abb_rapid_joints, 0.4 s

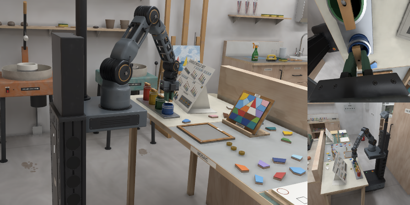R joints -25 32 114 0 35 -65, 434 173 949, -1 0 -100, 100 -1 -1, 15. Torso joints 583. Base. Camera -442 -1441 1426, 42 87 -27, 90 -42 5
MoveAbsJ [-24.7,31.5,114.1,0.4,34.9,-64.8], vmax, fine, tool0;
g_MoveTo 15.2;
Set_torso [582.9];
Set_base [0.0,0.0,0.0];

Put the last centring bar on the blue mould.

MoveAbsJ [-24.7,33.0,114.1,0.5,33.4,-64.9], vmax, fine, tool0;
g_MoveTo 0.3;
Set_base [-0.1,0.0,0.0];
